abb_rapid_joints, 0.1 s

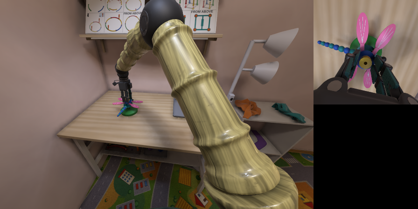R joints 135 -7 12 74 -4 -61 138, 880 -41 121, 0 1 -100, 84 -54 0, 41. Torso joints 403. Base. Head -19 33. Camera 135 -29 531, 79 -27 -55, -32 -95 0
MoveAbsJ [135.5,-6.6,12.0,74.2,-3.9,-61.1,137.7], vmax, fine, tool0;
g_MoveTo 40.6;
Set_torso [402.7];
Set_base [0.0,0.0,0.0];
Set_head [-18.9,33.2];

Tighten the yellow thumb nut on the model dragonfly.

MoveAbsJ [135.5,-6.6,12.0,74.3,-4.0,-61.0,137.5], vmax, fine, tool0;
Set_head [-18.8,33.2];
